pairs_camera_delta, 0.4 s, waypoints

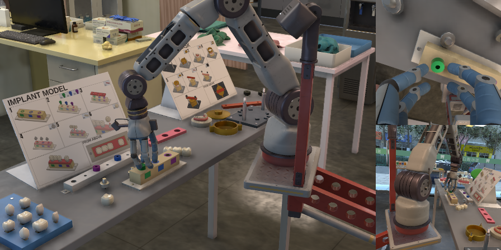R -127 112 1746, 14 93 34, 21 -37 91, 30, tips 18 -23 146, 18 23 147, -18 23 147, -18 -22 147. Base. Camera 826, 0 -93 -37

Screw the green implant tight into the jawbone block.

position x=-5 y=-6 z=+14 rotation rx=-0.4 ry=-52.2 rz=-21.0 grip=+1 thumb thumb_x=+0 thumb_y=+0 thumb_z=+1 index index_x=+0 index_y=+0 index_z=+0 middle middle_x=+0 middle_y=+0 middle_z=+0 ring ring_x=+0 ring_y=+1 ring_z=-1 | base forward=+0 left=+0 turn_left=+0.0
